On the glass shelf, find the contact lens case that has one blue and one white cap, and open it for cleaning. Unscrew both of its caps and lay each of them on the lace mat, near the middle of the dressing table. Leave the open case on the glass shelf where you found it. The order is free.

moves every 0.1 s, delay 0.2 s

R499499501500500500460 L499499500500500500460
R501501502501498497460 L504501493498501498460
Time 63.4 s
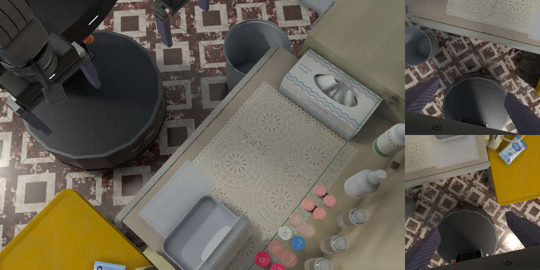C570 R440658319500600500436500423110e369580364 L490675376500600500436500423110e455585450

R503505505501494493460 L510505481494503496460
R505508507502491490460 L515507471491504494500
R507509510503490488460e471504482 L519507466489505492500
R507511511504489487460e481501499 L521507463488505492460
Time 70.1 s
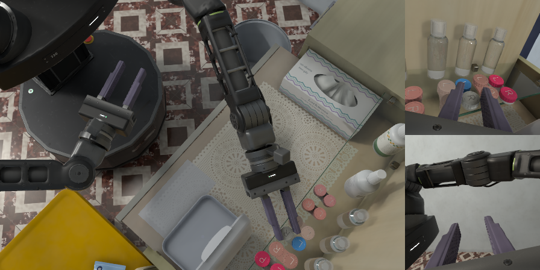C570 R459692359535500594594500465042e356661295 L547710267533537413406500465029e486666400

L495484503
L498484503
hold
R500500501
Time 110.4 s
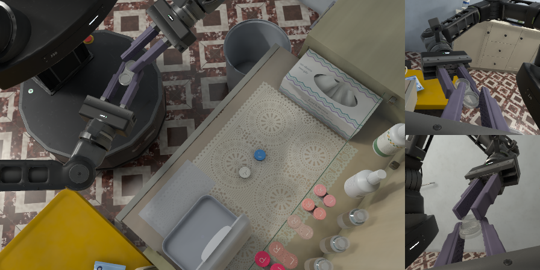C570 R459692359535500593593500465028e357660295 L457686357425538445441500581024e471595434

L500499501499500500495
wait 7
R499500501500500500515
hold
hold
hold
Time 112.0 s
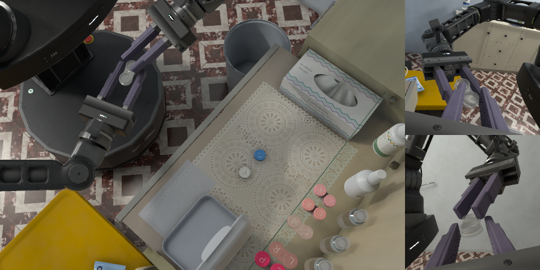C570 R459692359536500593593500464043e356660295 L458686357425537445441500581024e471595434

L517485485500492500500
L533496472500484500500
L544506463500479500500
L548508460500477500500
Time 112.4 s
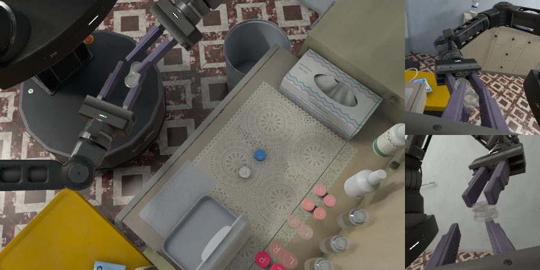C570 R459692359536500593593500464043e356660295 L464681351431537438434500575024e470594436

L549508460500476500500
L549508460499475499500
R500499501500500500540 L550508460499475499500
R500499501500500500540 L550507460500476500500
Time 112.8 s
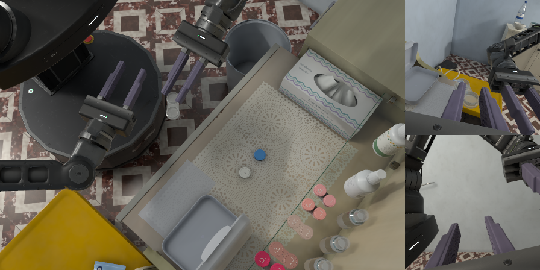C570 R459692359536500593593500464043e356660295 L485685334455537419413499549024e474598431

R499499501500500500540 L550508461500476500500
R499499501500500500540 L551508462500476499500
R500499501500500500540 L550508462500476499500
R500499501500500500540 L548508461500477499500
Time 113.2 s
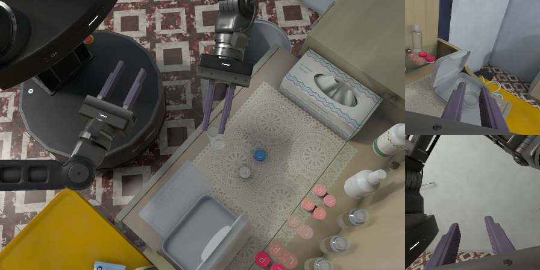C570 R459692359536500593593500464046e356660295 L508688316485537408401499516024e477603425

R499500500500500500540 L545509459500479499500
R499500500500500500540 L541510457500481499500e499527465
R500499501500500500533 L535511454500485500500e498533463
L529512451500489500500
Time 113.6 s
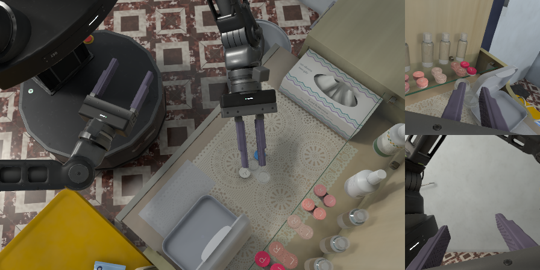C570 R459692359536500593593501464082e356660295 L529693299515537408401500484024e479611414

L524513451500492499500
R499500501 L519513454499494499500
L515513461499496500500
L511517475499497500500
